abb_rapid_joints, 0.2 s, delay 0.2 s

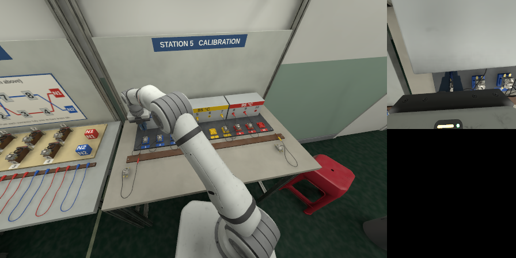R joints -48 49 64 -1 65 33, 525 507 71, 3 1 -100, 26 -97 0, 6. Torso joints 405. Base. Head 5 46. Camera 4 158 637, 69 6 -72, 9 -100 0
MoveAbsJ [-47.8,49.1,64.5,-1.2,64.8,33.1], vmax, fine, tool0;
g_MoveTo 6.5;
Set_torso [405.1];
Set_base [0.0,0.0,0.0];
Set_head [5.1,46.3];

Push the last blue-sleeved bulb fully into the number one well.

MoveAbsJ [-46.9,52.6,58.0,-1.1,67.8,32.1], vmax, fine, tool0;
g_MoveTo 0.0;
